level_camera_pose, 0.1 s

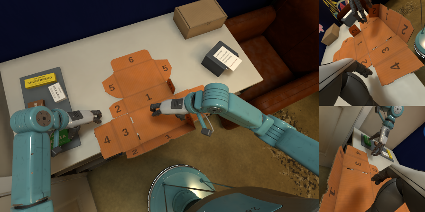R 80 604 164, 1 100 0, -98 1 18, 93, tips 15 -7 124, 21 101 126, 4 101 125. L -229 645 122, -17 97 -14, -76 -23 -61, 96, tips 15 12 123, 21 -102 125, 4 -106 125. Base. Camera 1454, 8 95 32, 100 -8 0
R520651291501600500402501518093t500500500i500500500m500500500 L443661280483597486424477439096t500500500i500500500m500500500 B500500500

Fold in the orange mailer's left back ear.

R520662291501600500402501518093 L436661279480597484426475438096i500496498
